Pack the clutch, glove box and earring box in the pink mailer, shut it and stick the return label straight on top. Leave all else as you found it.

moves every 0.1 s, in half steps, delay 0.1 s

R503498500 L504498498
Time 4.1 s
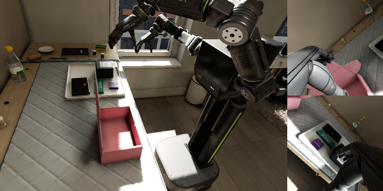C536 R515606505500600500406500467081t513490603i518589604m503590605r489590602l476588586e583590565 L488563414500600500594500533081t513510603i518411604m503410605r489410602l476412586e576525383

B504503495
B514508485
B522513476
R496500492 B523514476
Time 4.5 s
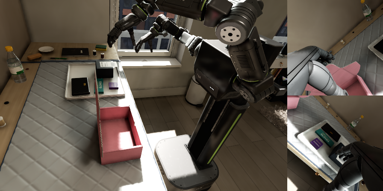C536 R515605505500600500405500469081t513490603i518589604m503590605r489590602l476588586e583590564 L486562415500600499595500531081t513510603i518411604m503410605r489410602l476412586e573525382

B513509486
hold
hold
hold
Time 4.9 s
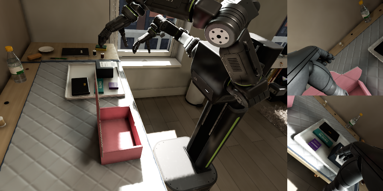C536 R512606503501600500404501473081t513490603i518589604m503590605r489590602l476588586e584591560 L480563414500600500596500527081t513510603i518411604m503410605r489410602l476412586e566525379

hold
L492506490
hold
hold
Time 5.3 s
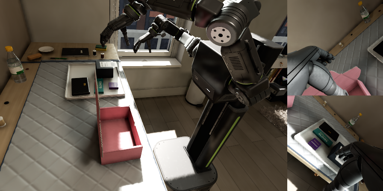C536 R513606504500600500404500473081t513490603i518589604m503590605r489590602l476588586e584590560 L480563415500600500596500527081t513510603i518411604m503410605r489410602l476412586e566525379

hold
hold
hold
hold
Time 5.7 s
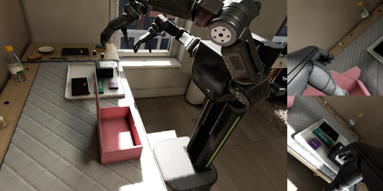C536 R513606504500600500404500473081t513490603i518589604m503590605r489590602l476588586e584590560 L480563415500600500596500527081t513510603i518411604m503410605r489410602l476412586e566525379

Rt500499500i500501500
Rt500495498i500506497m500503498r500501499
Rt500488494i500512493m500510494r500507496l500503498
Rt499484490i500518489m500517490r500513493l499510493
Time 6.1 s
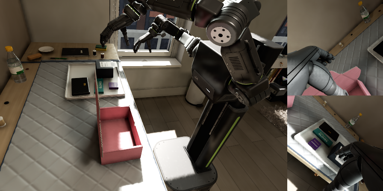C536 R513606504500600500404500473081t512487602i518591604m503591604r489591602l476588586e584590560 L480563415500600500596500527081t513510603i518411604m503410605r489410602l476412586e566525379

Rt499485489i500518488m500517489r500514491l499512490
Rt499490491i500512490m500511491r500513490l499512489
Rm500505495r500509493l499508492
Ri500505495r500506495
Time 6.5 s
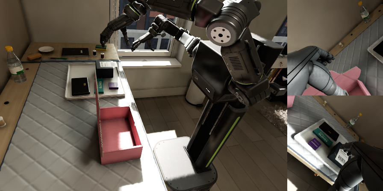C536 R513606504500600500404500473081t511470590i518608593m503609592r489607591l475601575e584590560 L480563415500600500596500527081t513510603i518411604m503410605r489410602l476412586e566525379

Rt501500499i500501497l499504495
Ri500500499r500501499
R499498502499500502500t501500500
R494496505498502503500
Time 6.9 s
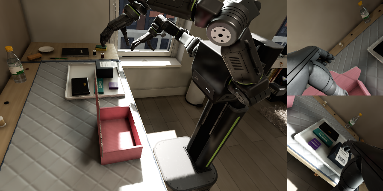C536 R513606504500600500404500473081t512469589i518610590m503610591r489611588l474605570e584590560 L480563415500600500596500527081t513510603i518411604m503410605r489410602l476412586e566525379

R485492511495504507500e501512498
R479490517494506508500e500518497
R470488523490506510500e496528495
R461488529488508514500e495534494
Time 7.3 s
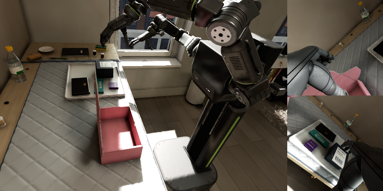C536 R510604506497600497403496475081t513469589i518610589m503610591r489611588l474606569e584592560 L480563415500600500596500527081t513510603i518411604m503410605r489410602l476412586e566525379

R453486536487510515500e493540493
R446488538486510517500e490544490
R441488542485510519500e485548487
R434492542483510520500e475554483
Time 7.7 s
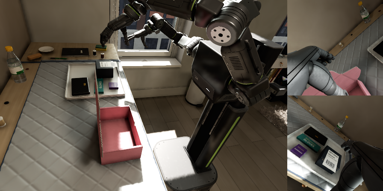C536 R500602512488599489403486481081t513469589i518610589m503610591r489611588l474606569e583598559 L480563415500600500596500527081t513510603i518411604m503410605r489410602l476412586e566525379

R427496542482510522500e471558479
R422500535484510523500e461558475
R416502529484508523500e451558468
R409504519485506521500e439556462
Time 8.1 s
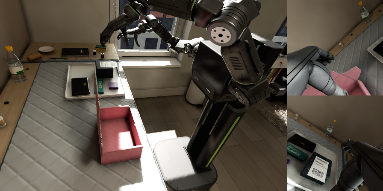C536 R487602519475595480405472489081t513469589i518610589m503610591r489611588l474606569e578608556 L480563415500600500596500527081t513510603i518411604m503410605r489410602l476412586e566525379

R403506503486502520500e428550457
R398508485486498517500e418544450
R395508461486494517500e410538444
R393506437485490514500e403528437
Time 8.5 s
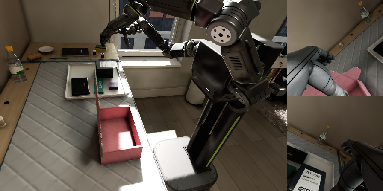C536 R469603520465589471408462492081t513469589i518610589m503610591r489611588l474606569e566616549 L480563415500600500596500527081t513510603i518411604m503410605r489410602l476412586e566525379

R391508412484484509500e396518429
R392514390487482501500e390502420
R395526368491478491500e387490414
R401540352497478481500e389474408
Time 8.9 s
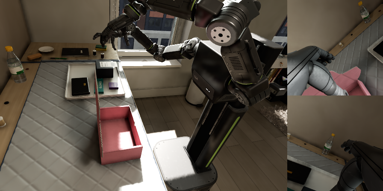C536 R452605507465586462410458488081t513469589i518610589m503610591r489611588l474606569e549620537 L480563415500600500596500527081t513510603i518411604m503410605r489410602l476412586e566525379

R412550343504478473500e394460404
R427550346511480471500e402446402
R442542359519482472500e414434406
R454526380527486475500e422420409
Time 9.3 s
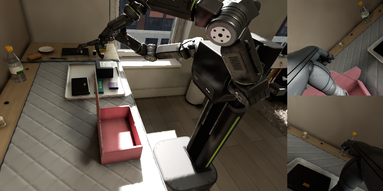C536 R434615478486591460407474474081t513469589i518610589m503610591r489611588l474606569e530613521 L480563415500600500596500527081t513510603i518411604m503410605r489410602l476412586e567525379

R463510406533490481500e436416416
R470492431534494487500e448412424
R473480454533498491500e461414431
R478468475532502496500e471420441
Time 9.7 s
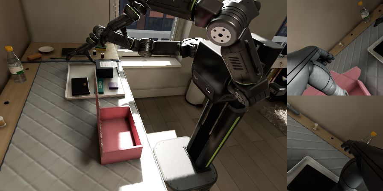C536 R428617463499597475407490465081t513469589i518610589m503610591r489611588l474606569e518599506 L480563415500600500596500527081t513510603i518411604m503410605r489410602l476412586e567525379

R481462492530506499500e476428447
R484460501526506501500e487438456
R489464505520506502500e491452464
R494470505516504501500e493462471
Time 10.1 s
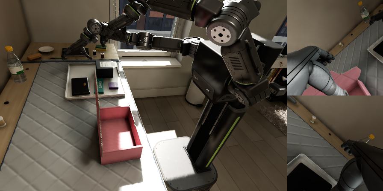C536 R424611462501600494406499466081t513469589i518610589m503610591r489611588l474606569e514587498 L480563415500600500596500527081t513510603i518411604m503410605r489410602l476412586e567525379

R497478505510504502500
hold
R503494500
hold
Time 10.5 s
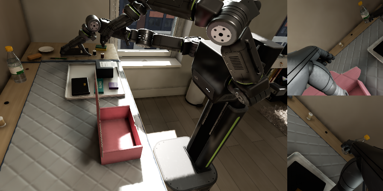C536 R422608463500600500405500468081t513469589i518610589m503610591r489611588l474606569e513582495 L480563415500600500596500527081t513510603i518411604m503410605r489410602l476412586e567524379

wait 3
R507498497
R510496497
hold
hold
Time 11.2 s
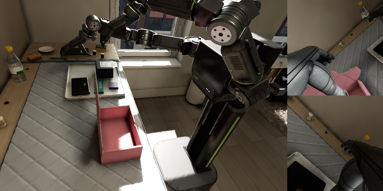C536 R423608462500600500405500468081t513469589i518610589m503610591r489611588l474606569e513582495 L480563415500600500596500527081t513510603i518411604m503410605r489410602l476412586e567524379

hold
R503502500i500499500r500499501l500499501 L503500495m500501500r500501500
R503516500t500504504i500495504m500495504r500495504l501496505 L507510476502500504500t500494501i500506501m500506500r500506500l500504502e500506468
R504534498r500495504l502495505 L513522450501502508500t500489501i500511501m500512500r500512500l500509504e509506435
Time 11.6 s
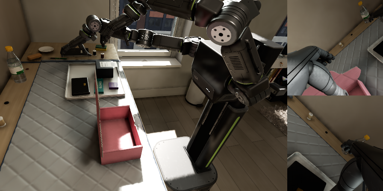C536 R423608462500600500405500468081t513469589i518609590m503610591r489611588l474604571e513582496 L480563415500600500596500527081t513510603i518411604m503411605r489411602l476412586e567524379

R504548498m500495504r500495504l501497504 L517538417502502514500t500488501i500513501m500512500r500512500e517512392
R504554498t500502502i500496503m500496503r500496503 L521550393505502518500t500491500m500507500r500506500l500505502e522522367
R506558499t500502501 L524558378505502521500t500490500m500502500r500505500l501505502e533526359
R506558499t500502501i500498502 L527562375506504523500t500499500i500500499m500502500r500502500l501505502e545528370
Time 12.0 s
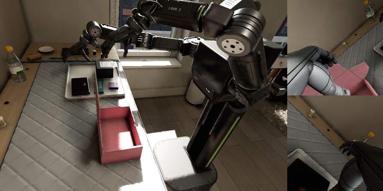C536 R423616462500600500405500468081t513473594i518604594m503604596r489604593l476600576e514586497 L482570401491600502596508527060t513497605i518425606m503423605r490423602l476421590e569526363

R504558501500500500500 L528562376504504522500t500496500i500501500r500504500e551530385
R504558501t500509505i500495503m500496502 L527564377505504521500t501483499i500508500m500506500e551546385
R503558500t500501501i500499501m501500500 L527564377505502521500t500499500i500502500m500502500e549568381
R503558500t500506504i500496502m500498501 L527566375505502521500m500502500e550592379
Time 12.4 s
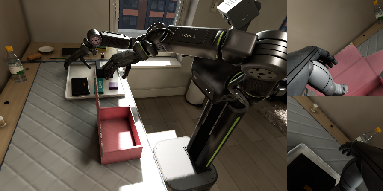C536 R423627463500600500405500468081t513479597i517601597m503601598r489604594l476600576e514592498 L486581379478597505595520525044t513486605i518430606m503427605r490427602l477426592e578531341

R503556500t500497498i500502498m500502499 L527564375505502521500t499509500e558598389
R503546500t500497498 L525564374505504521500e566606399
R504530501 L527562375504502522500e570606414
R504512501500500500500 L527564375504502522500
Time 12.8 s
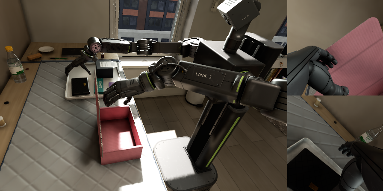C536 R423637462500600500405500468081t513477596i517602596m503603597r489604594l476600576e515596497 L490593357466593509592532524053t513493605i518428605m503428605r490427602l477426592e589547321

Ri500501500 L527564375504502522500
L524564375504502522500
R502498501 L523562377504502522500
L523560384505502521500
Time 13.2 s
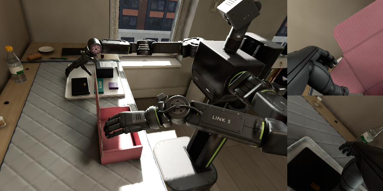C536 R423638462500600500405500468081t513476595i518603595m503603597r489604594l476600576e515597497 L493604335453588512587543523053t512494605i518428605m503428605r490427602l477426592e603564309

L520550402503502517500
L517536427502502511500
L510520458500500507500
hold
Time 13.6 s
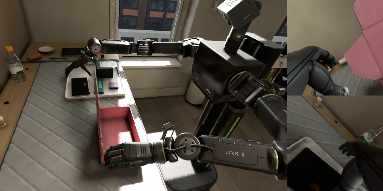C536 R423638462500600500405500468081t513476595i518603595m503603597r489604594l476600576e515597497 L496612320446583515583550523053t512494605i518428605m503428605r490427602l477426592e612574306

R503500502
hold
hold
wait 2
R502498504 L502496504
